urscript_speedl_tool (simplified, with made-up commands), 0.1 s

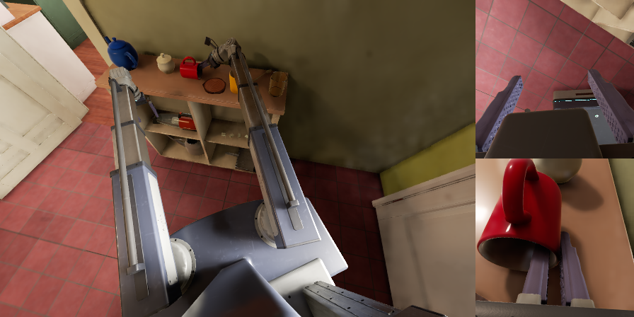R -221 571 870, -83 53 16, 18 -1 98, 10. L -477 682 623, 0 100 0, 92 0 39, 80. Camera 1514, 0 88 48, 100 0 0

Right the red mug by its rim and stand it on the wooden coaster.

right: speedl(in_tool([0.006, 0.003, -0.002, 0.00, 0.00, 0.00]), a=5)
right: rq_move(255)
left: speedl(in_tool([0.003, 0.000, -0.006, 0.00, 0.00, 0.00]), a=5)
left: rq_move(0)
